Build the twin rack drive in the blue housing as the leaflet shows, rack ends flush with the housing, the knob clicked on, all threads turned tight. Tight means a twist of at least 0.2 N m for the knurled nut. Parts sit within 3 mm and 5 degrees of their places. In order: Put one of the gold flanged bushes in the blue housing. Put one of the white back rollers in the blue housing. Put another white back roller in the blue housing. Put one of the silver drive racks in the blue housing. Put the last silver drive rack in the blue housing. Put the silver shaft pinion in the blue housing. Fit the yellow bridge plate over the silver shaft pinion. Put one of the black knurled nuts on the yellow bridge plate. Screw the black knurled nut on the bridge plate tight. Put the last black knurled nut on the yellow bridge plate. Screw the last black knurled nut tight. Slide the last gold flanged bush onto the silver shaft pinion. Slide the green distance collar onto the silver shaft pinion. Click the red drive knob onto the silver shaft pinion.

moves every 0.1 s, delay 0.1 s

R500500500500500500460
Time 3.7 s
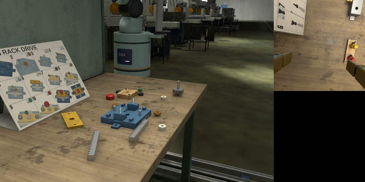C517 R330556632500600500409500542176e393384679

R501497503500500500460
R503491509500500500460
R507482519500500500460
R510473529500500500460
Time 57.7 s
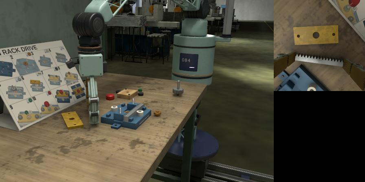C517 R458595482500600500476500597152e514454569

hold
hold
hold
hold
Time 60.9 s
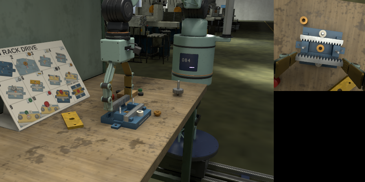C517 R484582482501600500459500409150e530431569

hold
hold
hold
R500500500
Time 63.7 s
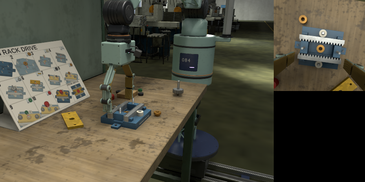C517 R484584483500600500459499409162e530432568

hold
hold
R500492500500499500460
R502483501500498500460
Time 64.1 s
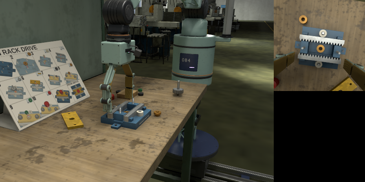C517 R484584483500600500459500409162e530432568

R509470508500498500460
R517465518500497500460
R530470531500496500460
R540481542501496499460
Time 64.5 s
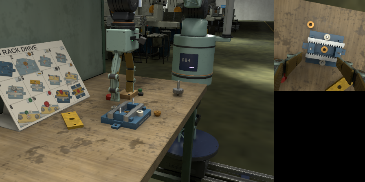C517 R489572488499600499463498407113e533421572

R545491547502496499460
R546493548502496499460
R547493548502496499460
R546494548503496498469
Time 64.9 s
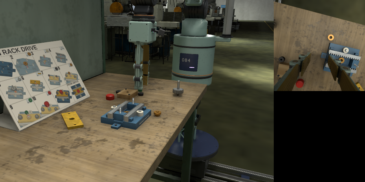C517 R509568507498600497468497405056e543399581

R547495548503496498500
R547495548503496498500
R546494548503496498500
R546495548503496498500
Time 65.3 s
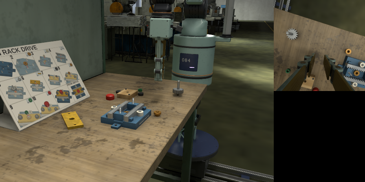C517 R529565528498600497474497403032e554384590

R545497547503496498500
R543499545503495499500
R535505537503496499500
R527511527503496498500
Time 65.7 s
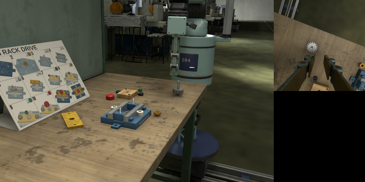C517 R548564547498600498481497402032e564374597

R514514514
R505513505502498498500
R501508501
hold
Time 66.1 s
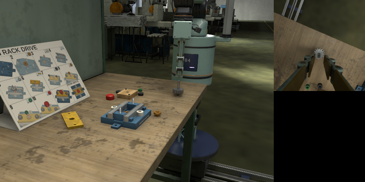C517 R553569553499600499484499401032e567374595

hold
hold
hold
hold
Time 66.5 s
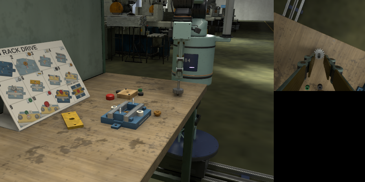C517 R553569553500600500484500401032e566375595

R500505500
R500510501
R499516501
R499518501
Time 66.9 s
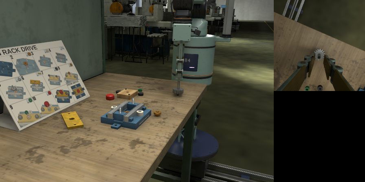C517 R553572553500600500484500401032e566376593

R500519500
R501516500
R500511500
R500506500
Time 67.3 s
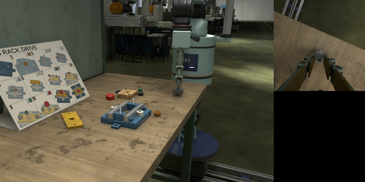C517 R553580553500600500484500401032e564382588

R500502501
R500501500
hold
hold
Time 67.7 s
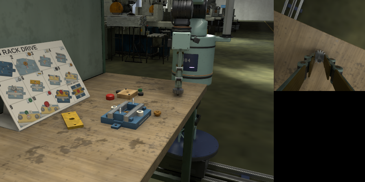C517 R553581553500600500484500401032e564383587

R500500500500500500468
hold
hold
hold
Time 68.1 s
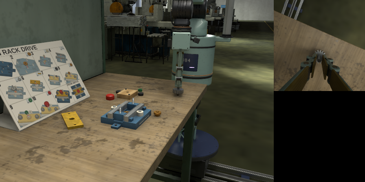C517 R553581553500600500484500401012e564383587

hold
hold
hold
hold
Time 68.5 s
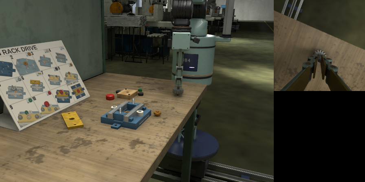C517 R553581553500600500484500401011e564383587

R499492499
R496484496
R486477484
R475476469500499500500
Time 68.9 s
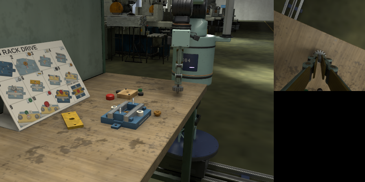C517 R552576552500600500484500401011e564381589

R466479458501497500500
R461483452500496500500
R459486449498496501500
R459486449497497502500
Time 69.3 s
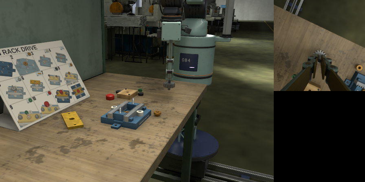C517 R537568533502600503489503401011e559382590

R460485450497497502500
R459486450497496502500
R458487449497496502500
R459487450497496502500
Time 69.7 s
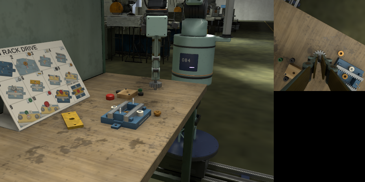C517 R519562512502600503494503400011e551390585

R459491449497496502500
R459497449497497502500
R460507450497497501500
R464515454497497502500
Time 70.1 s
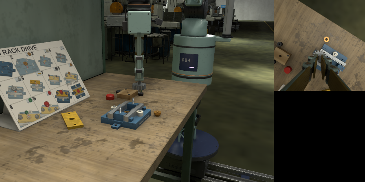C517 R501558491502600503499503400011e543404578

R474525467496497502500
R487531483
R495526494
R500516499
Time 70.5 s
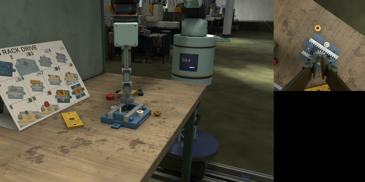C517 R492569479501600501503501400011e536423569

R501506501499500501500
hold
hold
hold
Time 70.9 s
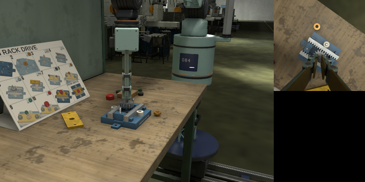C517 R492572479500600500503500400011e536424569

R500500500
R500501500
R500502499500499500500
R500503499
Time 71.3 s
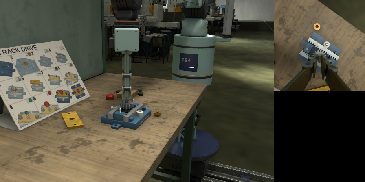C517 R492572479500600500503500400011e536425569

R500504500
R500504500
R500504500
R500505500
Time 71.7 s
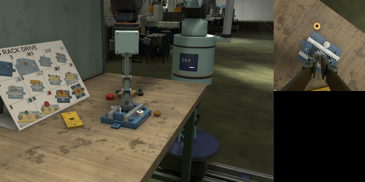C517 R492574479500600500504500400011e535426568

R500505500
R500504500
R500504500
R500504500
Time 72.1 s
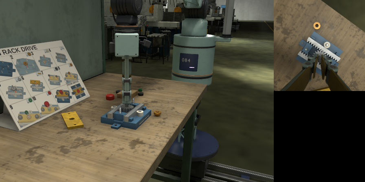C517 R492577479500600500504500400011e535427568

R500504500
hold
R500500500
hold
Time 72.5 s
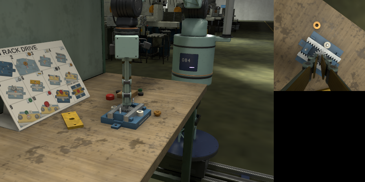C517 R492578479500600500504500400011e535428567

hold
R500501500500500500513
hold
hold
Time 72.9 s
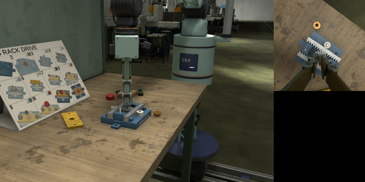C517 R492578479500600500504500400013e535428567

hold
hold
hold
R500492500500500500540
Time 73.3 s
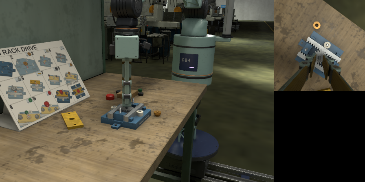C517 R492578479500600500504500400024e535428567

R498483500500500500540
R485476498500498500540
R469477496500496500540
R453489493500493501540
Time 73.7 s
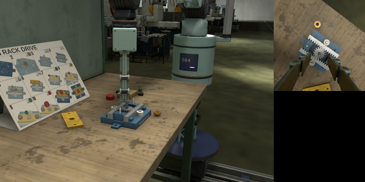C517 R488571478499600499506499400069e534426569

R443503492500490502540
R438518492500489502540
R438523492499489502540
R440524492498489503539
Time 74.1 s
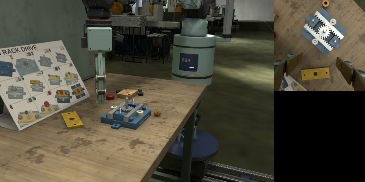C517 R464573475499600500520501402126e523439569

R444526492498489504500
R456528494498489504500
R469527496498490504500
R483521496498493504500
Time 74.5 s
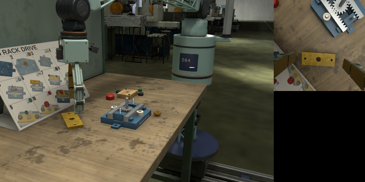C517 R443583473497600499536500407158e511466568

R493515497498495503500
R499508499
hold
hold
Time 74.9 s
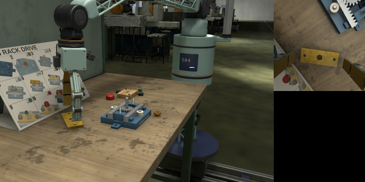C517 R440588472494600497542500409158e509472568

R499504500
R499510499
R500514499
R500514500
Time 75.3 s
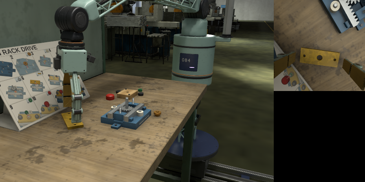C517 R440591472494600497542500409158e509472568

R500510500
R500506500
R500503500
hold
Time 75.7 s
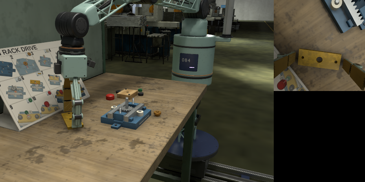C517 R440595472494600497542500409158e509475568

hold
hold
R500500500500500500471
hold
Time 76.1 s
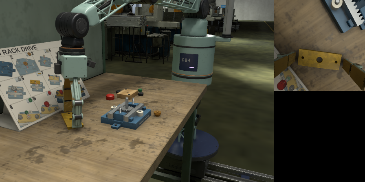C517 R440595472494600497542500409158e509475568

hold
hold
hold
hold
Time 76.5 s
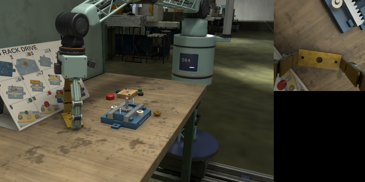C517 R440595472494600497542500409139e509475568

hold
hold
R501493500
R503485500
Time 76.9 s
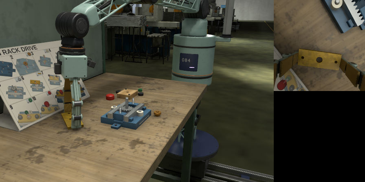C517 R440595472494600497542500409139e509475568

R513474502500504500500
R525468503500509500500
R538467505501515500500
R546469506502521499500
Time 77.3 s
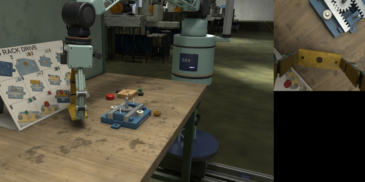C517 R448584473493600496533499406139e512461569

R550472508502524499500
R551473508502524498500
R551475507502524498500
R551479506502524498500
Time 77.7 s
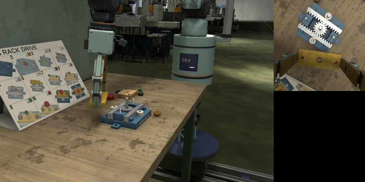C517 R469573476492600498498498400139e525436569

R552485507502523498500
R549493507502522499500
R533509504502516499500
R516522502502510498500
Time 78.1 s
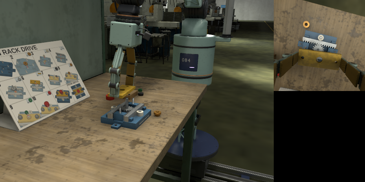C517 R490568479492600501465498407139e538422569

R504523500
R500515499
R500505500500501500500
hold
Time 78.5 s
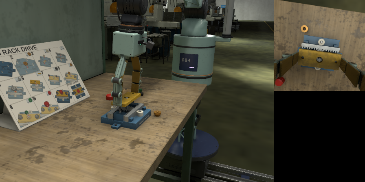C517 R492576479494600503459500409139e538427566

hold
hold
hold
R500501500
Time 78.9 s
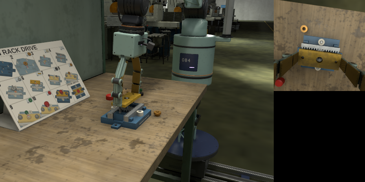C517 R492576479493600503459500409139e539427566

R500502500
R500504500
R500504500
R500505500
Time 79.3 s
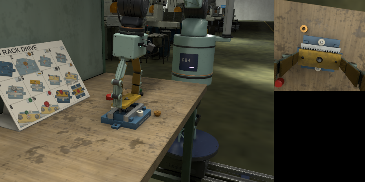C517 R492577479494600503459501409139e538428566

R500505500
R500504500499500500500
R500504500
R500504500
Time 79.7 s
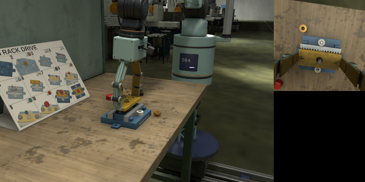C517 R492580479494600503459500409139e538429565

R500505500
R500505500
R500504500
R500505500
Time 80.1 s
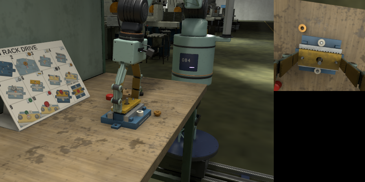C517 R492582479494600503459500409139e538430565

R501504500
R500503500
hold
R500500500
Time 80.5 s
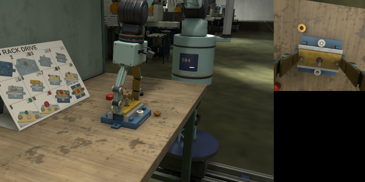C517 R492584479494600503459500409139e538431564

hold
R500501500500500500512
hold
hold
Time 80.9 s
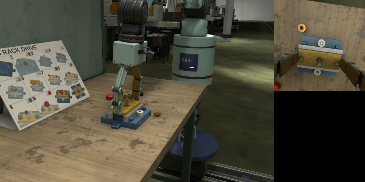C517 R492584479494600503459500409139e538432564

hold
hold
hold
R500499500
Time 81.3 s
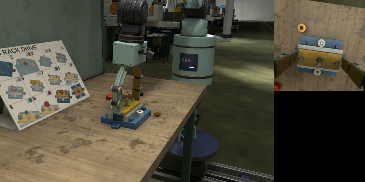C517 R492584479494600503459500409151e538432564

R500494500
R500489500
R501491500
hold
